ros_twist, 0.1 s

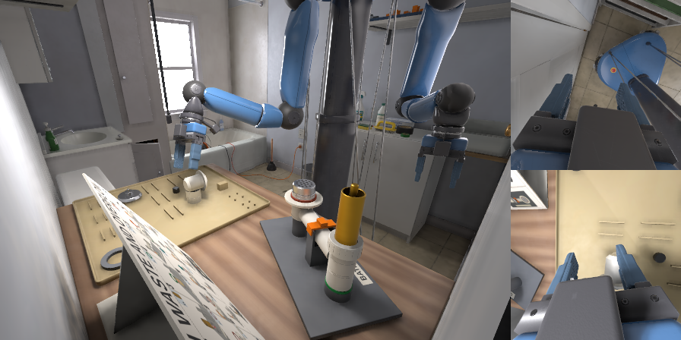R 249 -564 1000, 45 -12 -88, -57 -80 -18, 61. L 308 155 971, 11 -3 -99, -64 -77 -5, 70. Base. Camera 925 -356 1268, -92 0 -39, 0 100 -1

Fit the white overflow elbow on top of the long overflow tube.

right_twist: {linear: {x: -0.108, y: -0.017, z: -0.029}, angular: {x: 0.37, y: -0.55, z: -0.82}}
right_gripper: {position: 0.061}
left_twist: {linear: {x: 0.000, y: 0.000, z: 0.000}, angular: {x: 0.00, y: 0.00, z: 0.00}}
left_gripper: {position: 0.070}
cmd_vel: {linear: {x: 0.000, y: 0.000}, angular: {z: 0.00}}
